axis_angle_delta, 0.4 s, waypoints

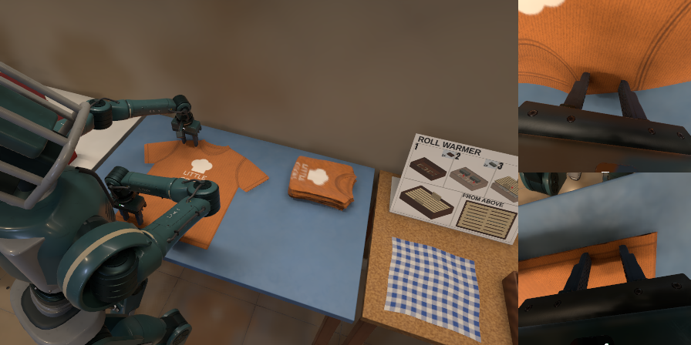R 239 117 815, -1 0 -100, -40 92 1, 45. L 637 282 817, 10 3 -99, -39 92 -1, 46. Base. Camera -17 -642 1808, 53 43 -73, 66 -75 4

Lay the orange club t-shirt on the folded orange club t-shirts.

right position: 0.0 0.0 -0.2; rotation: 0.79 0.48 -0.37 0.1; gripper: 4.5
left position: 0.0 0.0 -0.4
base: 0.0 0.0 0.0
